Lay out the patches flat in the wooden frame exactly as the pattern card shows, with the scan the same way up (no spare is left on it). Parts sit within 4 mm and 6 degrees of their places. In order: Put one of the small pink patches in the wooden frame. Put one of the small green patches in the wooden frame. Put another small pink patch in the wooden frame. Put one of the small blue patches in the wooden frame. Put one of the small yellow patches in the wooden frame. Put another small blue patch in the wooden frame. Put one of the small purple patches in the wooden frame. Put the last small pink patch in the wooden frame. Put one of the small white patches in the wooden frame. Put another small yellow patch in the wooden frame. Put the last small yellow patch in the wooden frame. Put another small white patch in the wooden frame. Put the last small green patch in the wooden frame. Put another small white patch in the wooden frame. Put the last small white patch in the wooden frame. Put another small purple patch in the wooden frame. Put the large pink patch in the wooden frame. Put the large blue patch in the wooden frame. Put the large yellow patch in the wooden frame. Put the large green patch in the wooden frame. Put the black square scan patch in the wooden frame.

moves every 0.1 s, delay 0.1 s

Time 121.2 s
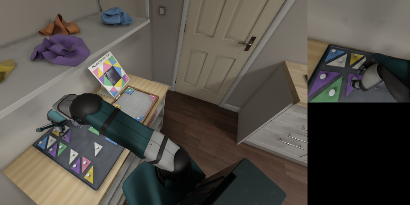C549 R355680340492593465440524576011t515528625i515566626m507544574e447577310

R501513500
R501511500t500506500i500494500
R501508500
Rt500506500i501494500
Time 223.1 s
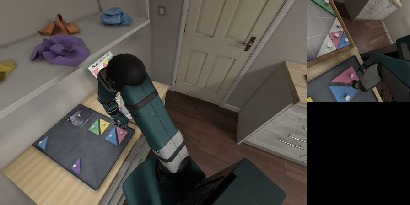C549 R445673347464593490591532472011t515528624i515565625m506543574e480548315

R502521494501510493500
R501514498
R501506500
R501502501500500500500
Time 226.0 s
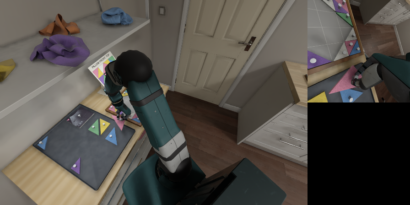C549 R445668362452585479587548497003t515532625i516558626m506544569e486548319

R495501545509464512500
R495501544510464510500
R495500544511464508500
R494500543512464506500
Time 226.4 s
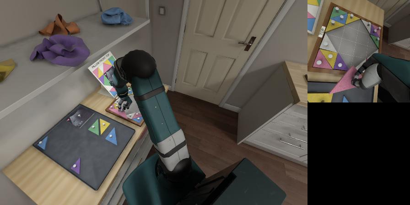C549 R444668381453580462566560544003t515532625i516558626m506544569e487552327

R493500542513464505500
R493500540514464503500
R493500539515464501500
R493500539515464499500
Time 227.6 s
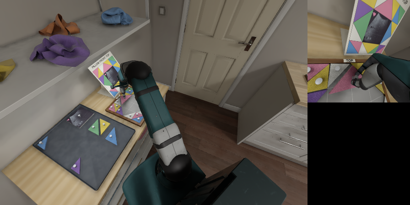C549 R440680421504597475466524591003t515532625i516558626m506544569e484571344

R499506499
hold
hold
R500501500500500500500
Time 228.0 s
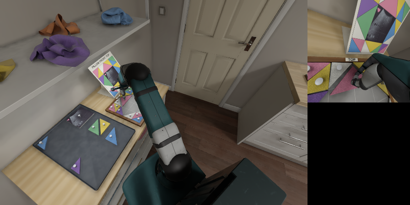C549 R439683421504597476465524591003t516532625i516557626m506544569e483573345

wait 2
R496501501
R493501503500499500500
R492501504
R493501504500499500500
R495500502
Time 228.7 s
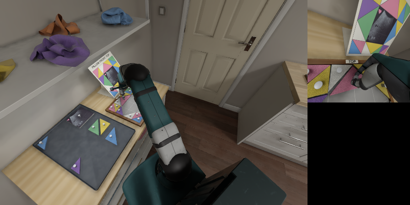C549 R437683422504597476464524590003t515532625i516557626m506544569e482574346

R497501501
hold
hold
R499500500
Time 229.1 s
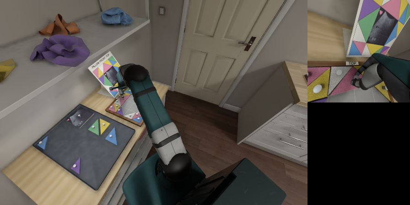C549 R436683422504597476464524590004t515531625i516557626m506544569e481575346

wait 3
Ri500498499
Rt500502499i500499499
Rt500499500i500501500
Rt500497500i500502500
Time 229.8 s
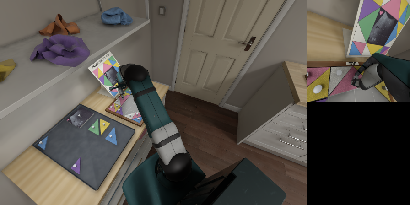C549 R435683422504597476464524590005t515531625i516558626m506544569e482575346

Rt500495500i499504500
Rt500495500i499508500m500500501
Rt500499500i499506500m500500502
Rt500502500m500499503
Rt500502500i500502500m500500502
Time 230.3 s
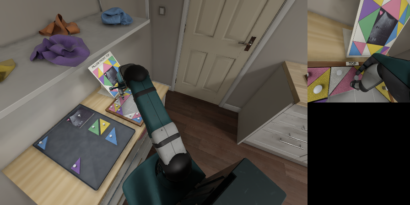C549 R435683422504597476464524590011t515527625i515564625m506543571e481575346

R500494500i500502500m500500502
R500483500i500503500m500501502
R499473489501496499500i500501500m500500502
R498470472501491498500
R496476453502486497500
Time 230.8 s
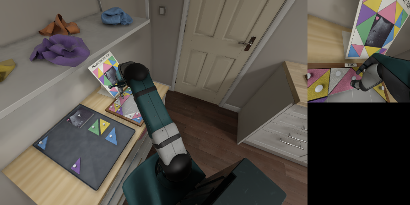C549 R435677421505597476462524590011t515528625i515566625m506544574e482571343

R494488440503482496500
R493498432503478495500
R493501429503477495500
R493501428504476495500
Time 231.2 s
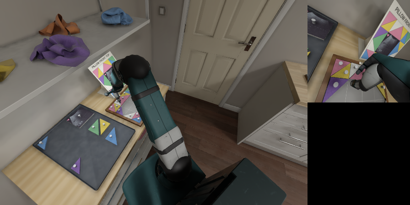C549 R433671398515598483442522579011t515528625i515566625m506543574e483557330

R493500428504475496500
R492500427504474496500
R492501427504473495500
R493503428504473496500
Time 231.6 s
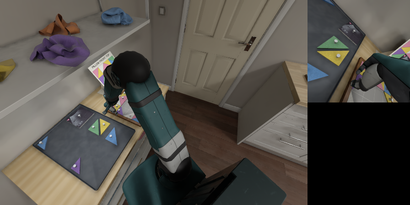C549 R431671370524597497420522555011t515528625i515566625m506543574e484547316

R493506430504473496500
R494513442503477497500
R495522461502485498500
R496523479501492499500
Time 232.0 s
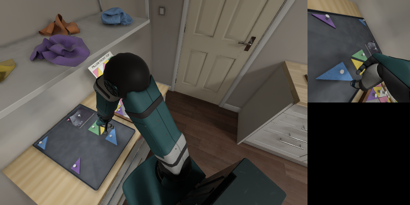C549 R429673344527595514406524524011t515528625i515566625m506543574e483543305

R497514490
R499506496
hold
R499501499
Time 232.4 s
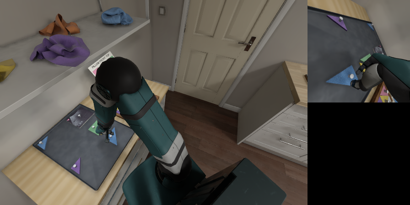C549 R428680339527595516405524517011t515528625i515566625m506543574e478545305

hold
hold
hold
R500506500
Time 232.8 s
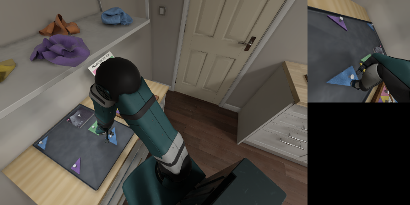C549 R428680339527595516405524517011t515528625i515566625m506543574e478545305

R500511500
R499512500
R499510500t500507499i500496500
R500508500
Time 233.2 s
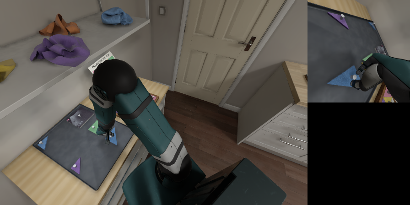C549 R428684339527595516405524517011t515528625i515565625m506543574e476547307

Ri500495500
R500501500t500504500i500495500
Rt500498500i501495500
R500501500500500500500t500501499i500498499m500500499
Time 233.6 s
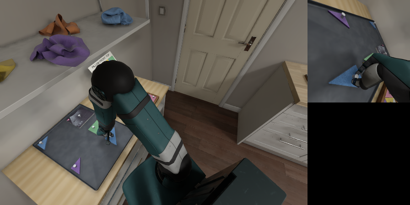C549 R428685339527595516405524517003t515534624i515561626m506543574e474548308

Rt500502499i500498499m500500498
Rt500506499i500497499m500500497
Rm500500497
R500498500m500500497
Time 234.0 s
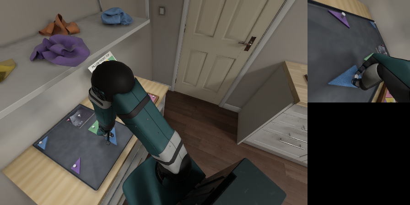C549 R428686339527595516405524517003t515534624i516560625m506544572e474549308

R501488501500501500500t500504499
R502477504499503500500
R507467517498510502500t501503499m500500499
R513465532497519503500
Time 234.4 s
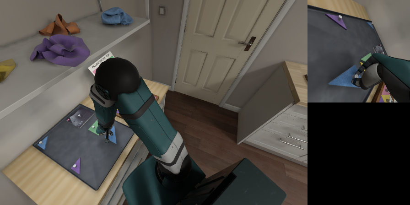C549 R429679340527595515405524520002t515534624i516560626m507544570e478546306

R519475549495528504500
R524489559493535505500
R528497565493537506500
R530500566494537507500
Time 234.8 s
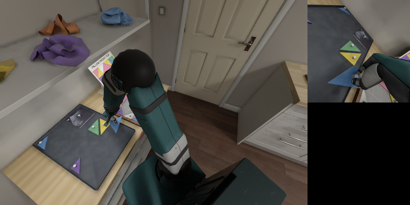C549 R436671359523597496420521556002t516534624i516560626m507544570e487543309

R531500567495536507500
R532501566495535507500
R532501566495534508500
R532501565496534508500
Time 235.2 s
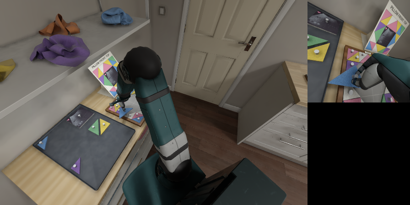C549 R447671385506598479456521587002t516534624i516560626m507544570e491547320

R533500564497532508500
R531502560497530508500
R525511548498524507500
R518520534499516505500
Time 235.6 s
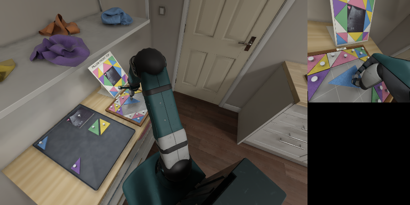C549 R458671409484596476495524597002t516534624i516560626m507544570e495553332

R509522518500508502500
R502520507
R498517501
R498515500501499500500
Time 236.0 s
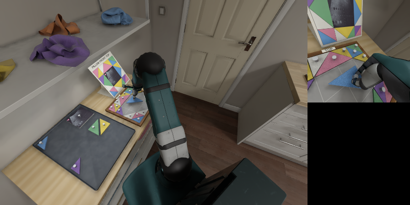C549 R461679416479595477505525597002t516534624i516560626m507544570e495560340

R498510500
R499505500
hold
R500501500
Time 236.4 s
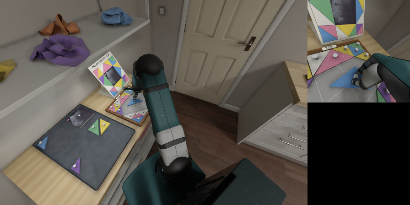C549 R460683416479595477504524597002t516534624i516560626m507544570e494563342

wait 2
Rt499503499i500498499
Rt500501500i500499500
Rt500499500i500501500
Rt500497500i499503500
Rt500496500i499504500
Ri500504500
Rm500500501
Ri500502500m500500502
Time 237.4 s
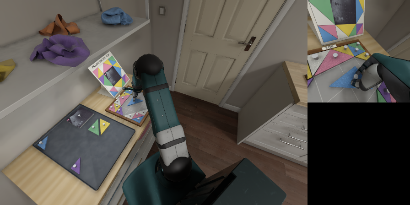C549 R460683416479595477504524597008t516530624i515563625m507544569e494563342

R500499500t500499500i500503500
R500491500i499503500
R500483500500498499500i500501500m500500501
R498483500501489495500m500500502
R497489500503479491500
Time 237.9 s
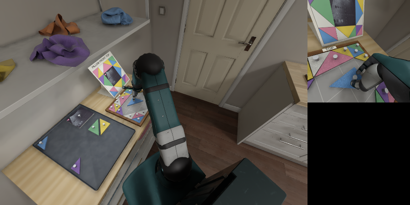C549 R460680416480595477503524597011t516529624i515566625m507544572e495561341

R496496501504471488500
R495499500505468487500m500500501
R495500499504467486500
R495500499504469487500
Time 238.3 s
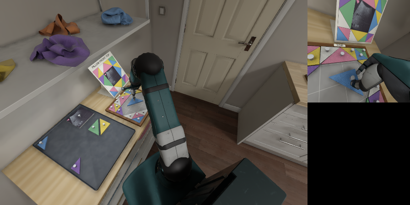C549 R460677416503598479471521593011t516529624i516566625m507544573e494561340

R496501499504474490500
R498501499503480492500
R499501499502488495500
R499500499501494498500
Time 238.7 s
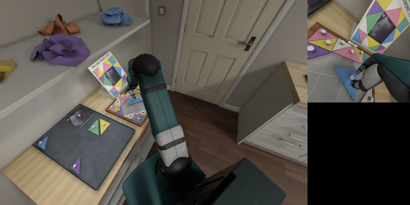C549 R459677416525596490441523577011t516529624i516566625m507544574e492562340

hold
hold
R500500500500500500500
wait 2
R500505500
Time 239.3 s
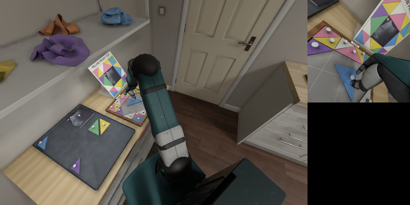C549 R459677416527596492437524574011t516529624i516566625m507544574e491561340

R499510500
R499513500
R500511500t500505500i500495500
R500508500
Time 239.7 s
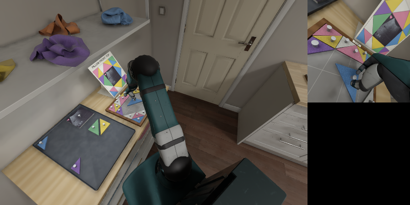C549 R459681416527596492437524574010t516529624i516566625m507544574e491563341

R500504500i500495500
Rt499505500i500494500
hold
Rt499501500i500498500
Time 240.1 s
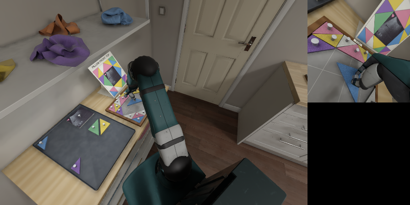C549 R459683416527596492437524574003t515534625i515560626m507544574e490564342

Rt501503498i501496498m500500499
Rm500500498
Rt501506499i501494499m500500497
R500499500m500500497
R501490501500501500500
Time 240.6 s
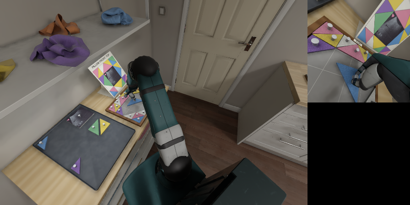C549 R459683416527596492437524574003t516534624i516559625m507544572e490564342

R502481502499505502500
R507480506498514505500
R511486510497523508500
R515493514496529511500
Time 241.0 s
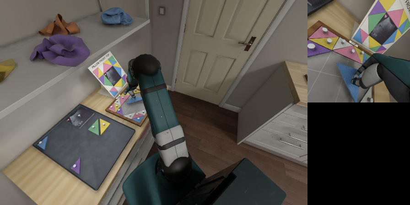C549 R460677417523597489443523579002t516534625i516559626m507544570e492562340

R516498515496533512500
R517500514497534513500
R517500513497533513500
R517500512497531512500
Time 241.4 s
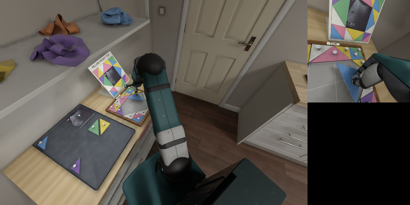C549 R465676422499598478480521596002t516534625i516559626m507544570e496562342

R515502511498527511500
R510509508499518508500
R504516504499510504500
R500517502
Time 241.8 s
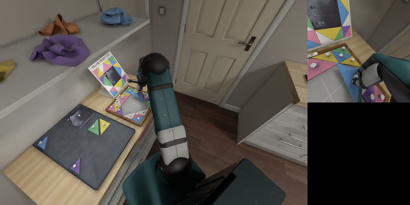C549 R470677426476595480513524596002t516534625i516559626m507544570e499563344

R498514501
R498509501501499500500
R499505501
R499502500
